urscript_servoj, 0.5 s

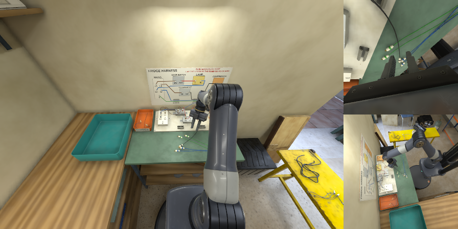R joints 5 55 65 9 86 33, 523 -7 96, -41 19 -89, -63 -77 13, 28. Torso joints 480. Base. Head 0 45. Camera 23 153 728, 71 0 -71, 0 -100 0
servoj([0.0918, 0.9562, 1.1388, 0.1558, 1.4956, 0.5757])
rq_move(189)
set_torso([0.480])
set_base([0.000, 0.000, 0.0000])
set_head([0.0001, 0.7862])

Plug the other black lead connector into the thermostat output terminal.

servoj([0.0921, 1.0151, 1.3247, 0.5191, 1.5555, 0.7105])
set_base([0.000, 0.000, -0.0001])
set_head([-0.0028, 0.7863])
